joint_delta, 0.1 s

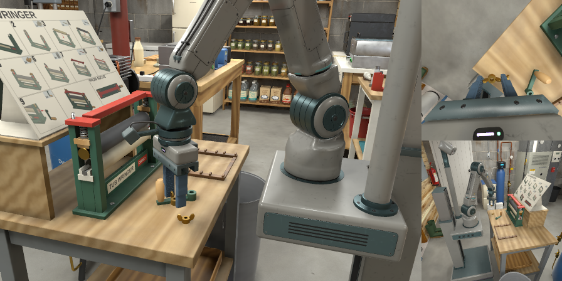R joints -38 19 11 124 -5 37 4, 333 294 106, 0 1 -100, 74 -67 0, 41. Torso joints 466. Base. Camera 92 895 461, 25 -91 -34, -96 -27 2

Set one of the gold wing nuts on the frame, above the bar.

R521438511441520622467496 B500500500
